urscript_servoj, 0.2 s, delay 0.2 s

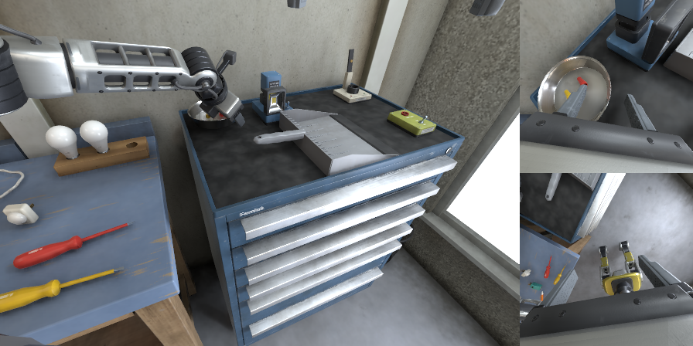R joints 153 0 -113 68 -25 100 -120, 340 33 1291, 0 0 -100, 0 -100 0, 110. L joints 106 51 -116 83 -112 48 -156, 642 339 1008, 67 10 -74, -23 -92 -33, 69. Torso joints 414. Camera 119 33 1297, 71 30 -64, 39 -92 0
servoj([2.6755, 0.0038, -1.9736, 1.1815, -0.4353, 1.7492, -2.1004]) # right
rq_move(0) # right
servoj([1.8545, 0.8822, -2.0185, 1.4546, -1.9481, 0.8366, -2.7158]) # left
rq_move(96) # left
set_torso([0.414])

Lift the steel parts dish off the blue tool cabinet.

servoj([1.8216, 0.8671, -2.0216, 1.4268, -1.9629, 0.8065, -2.7066]) # left
rq_move(178) # left
